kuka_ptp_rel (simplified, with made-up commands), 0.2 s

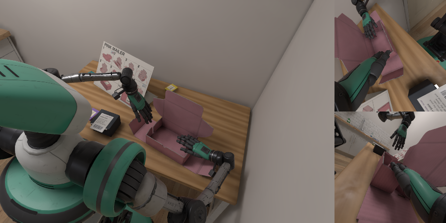R joints 8 41 2 68 107 -89 -92, 393 -336 13, 3 49 -87, 31 82 48, 29, tips 53 105 75, 27 143 97, 5 153 102, -18 145 97, -40 125 83. L joints 78 23 -80 92 82 -83 -24, 426 3 159, 2 41 -91, 3 91 41, 29, tips 55 -104 75, 26 -143 96, 4 -153 102, -17 -145 97, -40 -123 85. Torso joints 357. Base. Camera -160 -376 937, 64 20 -74, 37 -93 6

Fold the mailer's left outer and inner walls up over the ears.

R: PTP_REL {A1 -0.10, A2 0.00, A3 0.03, A4 0.14, A5 0.00, A6 0.05, A7 0.04}
R: GRIP(28.9)
R: SET_little({little_x 0.3, little_y -1.6, little_z 0.5})
L: PTP_REL {A1 -1.28, A2 5.96, A3 1.70, A4 -0.89, A5 2.12, A6 0.77, A7 -8.92}
L: GRIP(28.8)
